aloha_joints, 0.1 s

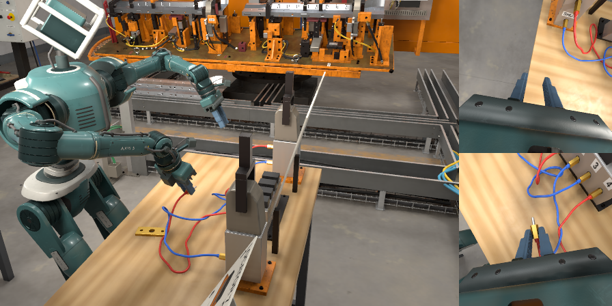R joints 104 43 -115 109 99 -44 -9, 468 -86 108, 18 44 -88, 94 -34 2, 15. L joints 105 83 -103 125 -107 71 -135, 439 351 155, 45 1 -89, 0 -100 -1, 32. Torso joints 404. Base. Camera 922 -1084 739, -28 86 -43, 95 30 -2
[1.833, 1.447, -1.806, 2.177, -1.860, 1.232, -2.362, 0.29, 1.818, 0.745, -2.005, 1.902, 1.725, -0.768, -0.157, 0.13, 0.404, 0.000, 0.000, 0.000]

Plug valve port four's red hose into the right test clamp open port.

[1.833, 1.447, -1.807, 2.177, -1.861, 1.232, -2.362, 0.29, 1.880, 0.821, -2.042, 1.922, 1.615, -0.783, 0.128, 0.00, 0.404, 0.000, 0.000, 0.000]
